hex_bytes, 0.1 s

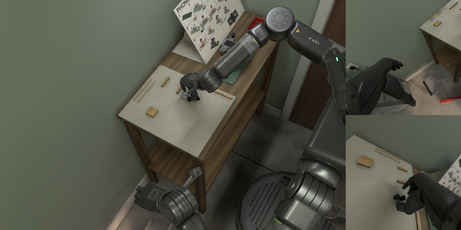R -41 1052 784, -4 100 5, -60 -7 80, 27, tips 15 17 124, 15 76 125, 7 44 75, -10 40 66, -21 39 60. L -138 939 295, 0 100 0, 82 0 -57, 96, tips 15 12 123, 21 -106 124, 4 -106 125, -13 -107 122, -28 -104 102. Base. Camera 1926, -9 84 54, 99 10 0

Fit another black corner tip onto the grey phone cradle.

7FC7F585A800800800C9580081F8008007E2800800800800800800800800800800800800800800800800000800800800800800800800800800800800800800800800800800800
